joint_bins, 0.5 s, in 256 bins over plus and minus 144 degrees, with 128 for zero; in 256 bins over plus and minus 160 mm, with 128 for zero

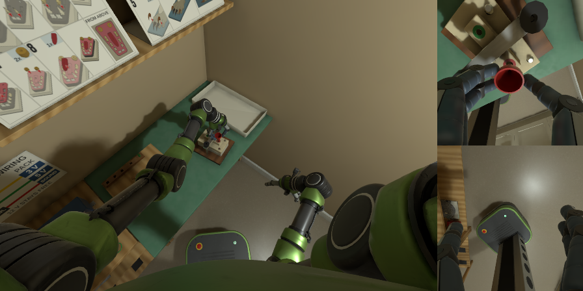R joints 40 -20 112 40 -93 83, 326 -332 107, 6 -4 -100, -54 -84 0, 126, tips 0 -75 146, 12 74 147, -12 74 147. L joints -20 37 46 39 -68 109, 642 -55 149, -4 -2 -100, 15 -99 1, 29, tips 0 24 145, 12 -22 146, -12 -23 146. Torso joints 821. Base. Camera 101 -7 970, 50 -5 -86, -9 -100 0

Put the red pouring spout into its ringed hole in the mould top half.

128 128 128 128 128 128 255 128 128 128 128 128 128 128 128 128 128 129 125 129 130 127 30 128 128 128 128 128 128 128 128 128 128 128 128 128
